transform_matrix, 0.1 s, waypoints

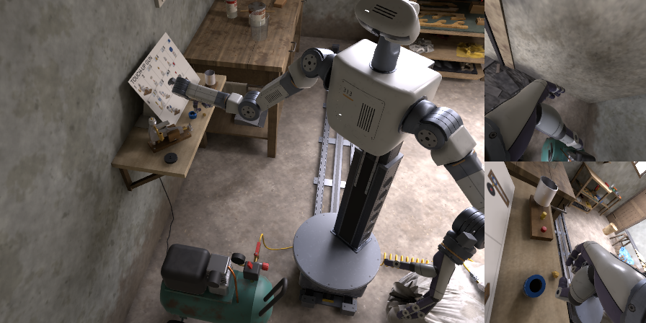R 246 -732 41, 0 0 -100, -100 -5 0, 14, tips 17 26 107, 17 67 108, 6 43 74, -10 40 66, -21 39 59. L 492 410 352, 61 -64 -47, -45 -76 46, 96, tips 15 12 123, 21 -106 124, 4 -106 125, -13 -107 122, -28 -104 102. Base. Camera 984 483 1215, -42 -53 -74, -76 65 -3
right matrix: 0.052 -0.999 -0.003 0.246 -0.999 -0.052 0.004 -0.732 -0.004 0.003 -1.000 0.041; gripper: 0.014; thumb: 0.017 0.026 0.107; index: 0.017 0.067 0.108; middle: 0.006 0.043 0.074; ring: -0.010 0.040 0.066; little: -0.021 0.039 0.059
left matrix: 0.653 -0.454 0.606 0.492 0.068 -0.762 -0.643 0.410 0.754 0.461 -0.467 0.352; gripper: 0.096; thumb: 0.015 0.012 0.123; index: 0.021 -0.106 0.124; middle: 0.004 -0.106 0.125; ring: -0.013 -0.107 0.122; little: -0.028 -0.104 0.102
base: 0.000 0.000 0.000

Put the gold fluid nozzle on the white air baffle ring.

right matrix: 0.037 -0.999 -0.005 0.242 -0.999 -0.037 -0.001 -0.733 0.001 0.005 -1.000 0.040; gripper: 0.015; thumb: 0.018 0.026 0.106; index: 0.017 0.068 0.108; middle: 0.006 0.044 0.073; little: -0.021 0.039 0.060
left matrix: 0.655 -0.448 0.609 0.492 0.068 -0.767 -0.638 0.412 0.753 0.459 -0.472 0.352
